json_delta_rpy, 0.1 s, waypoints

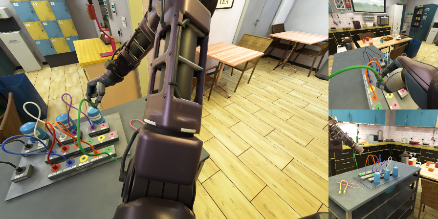R 333 -429 299, 18 62 -76, 96 -28 0, 2, tips 13 29 104, 14 51 105, 6 38 53, -9 36 47, -18 35 42. Base. Head -86 41. Camera 56 -87 590, 5 -75 -66, -100 -7 0

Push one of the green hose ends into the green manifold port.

{"arm": {"position": {"x": -3.0, "y": 6.2, "z": -19.8}, "rotation": {"roll": 11.9, "pitch": -3.7, "yaw": -0.4}, "grip": 0.00, "thumb": {"thumb_x": 1.9, "thumb_y": 12.8, "thumb_z": -4.6}, "index": {"index_x": 1.8, "index_y": -12.6, "index_z": -4.0}, "middle": {"middle_x": 0.0, "middle_y": 0.1, "middle_z": 0.0}, "ring": {"ring_x": -0.3, "ring_y": -0.7, "ring_z": 0.6}, "little": {"little_x": 0.8, "little_y": -0.7, "little_z": 0.7}}, "base": {"forward": 0.2, "left": 0.2, "turn_left": 0.0}, "head": {"pan": 0.6, "tilt": 0.0}}
